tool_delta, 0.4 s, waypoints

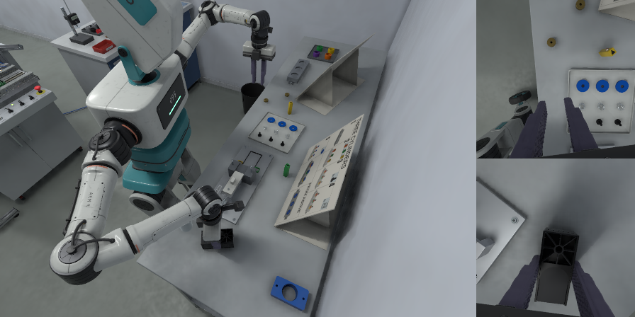R -105 834 331, 0 100 0, 4 0 -100, 49. L 66 665 999, 0 100 -1, 92 0 -39, 29. Base. Camera 872, -3 77 63, 100 4 0

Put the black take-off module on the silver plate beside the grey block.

R500500487500500500490 B500500500
